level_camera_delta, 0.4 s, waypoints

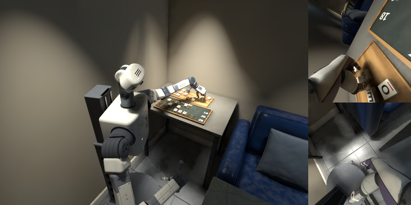R 75 1049 653, -65 62 43, 72 69 8, 96, tips 15 -12 123, 21 106 124, 4 106 125, -13 107 122, -28 104 102. L 449 873 1424, 23 91 33, -85 2 53, 27, tips 15 -18 124, 15 -75 125, 6 -44 74, -10 -40 66, -21 -39 59. Base. Camera 1672, -1 54 84, 100 2 0

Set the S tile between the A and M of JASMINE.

L499514500500500500494t500494500i500506500m500500500r500500500l501500499 B500500500
